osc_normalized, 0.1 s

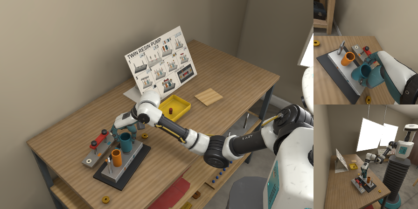R 583 -309 124, 0 0 -100, 99 12 0, 43, tips 15 16 124, 24 74 126, 6 74 125, -10 43 56, -22 42 51. Base. Camera 255 481 1061, 18 -73 -66, -97 -24 0

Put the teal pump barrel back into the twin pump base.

[0.001, 0.002, -0.039, 0.000, 0.000, 0.000, 0.41, 0.000, 0.000, 0.000, 0.000, 0.000, 0.000, 0.000, 0.000, 0.000, 0.000, 0.000, 0.000, 0.000, 0.000, 0.000, 0.000, 0.000, 0.000]
